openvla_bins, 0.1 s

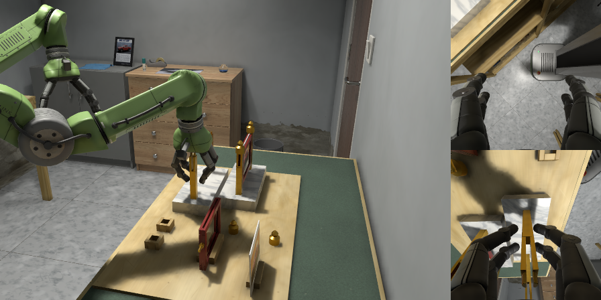R -76 62 1013, 4 79 61, -98 -10 20, 24, tips 19 -20 147, 18 21 147, -18 20 146, -18 -20 147. L -443 -107 1100, 15 98 14, -83 20 -52, 126, tips 18 74 147, 18 -74 147, -18 -74 147, -18 74 147. Base. Camera 549, 1 -92 -38

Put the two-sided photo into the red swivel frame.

126 127 116 128 128 128 63 128 128 128 128 128 128 128 128 128 128 128 128 128 128 128 128 128 128 255 128 128 128 128 128 128 128 128 128 128 128 128 128 128 128
